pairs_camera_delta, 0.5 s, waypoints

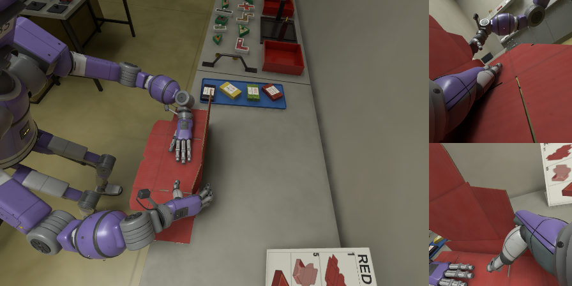R -71 137 687, 4 -38 93, 99 13 1, 85, tips 15 -2 125, 21 97 126, 4 98 125, -12 98 122. L -141 36 925, -4 84 54, -8 -54 84, 30, tips 56 -104 75, 27 -143 97, 4 -153 101, -18 -145 97. Base. Camera 1528, 6 -55 -83

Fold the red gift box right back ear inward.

R: position x=+46 y=+42 z=+6 rotation rx=+0.8 ry=-7.7 rz=+19.8 grip=-13 thumb thumb_x=+0 thumb_y=+8 thumb_z=-1 index index_x=+0 index_y=-8 index_z=-1 middle middle_x=+0 middle_y=-8 middle_z=+0 ring ring_x=+0 ring_y=-9 ring_z=+0 | L: position x=-2 y=+3 z=+10 rotation rx=+2.8 ry=-0.7 rz=+0.6 grip=-15 thumb thumb_x=+0 thumb_y=+0 thumb_z=+0 index index_x=+0 index_y=+3 index_z=+5 middle middle_x=-1 middle_y=+8 middle_z=+9 ring ring_x=+0 ring_y=+7 ring_z=+7
